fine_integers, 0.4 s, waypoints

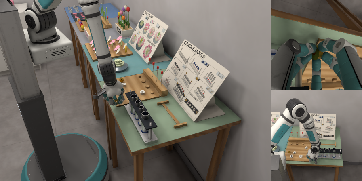R 280 -317 50, 24 18 -95, 70 65 30, 17, tips 0 -15 146, 17 -6 146, 10 13 146, -11 14 146, -16 -6 146. Camera -177 -1219 799, 45 69 -56, 84 -54 0
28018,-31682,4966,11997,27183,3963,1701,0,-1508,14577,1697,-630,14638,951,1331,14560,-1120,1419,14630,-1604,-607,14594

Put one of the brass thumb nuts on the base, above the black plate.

29044,-31149,9482,15517,26842,2218,249,0,-1408,14491,1174,-224,14331,664,878,14313,-535,950,14323,-1333,-405,14423
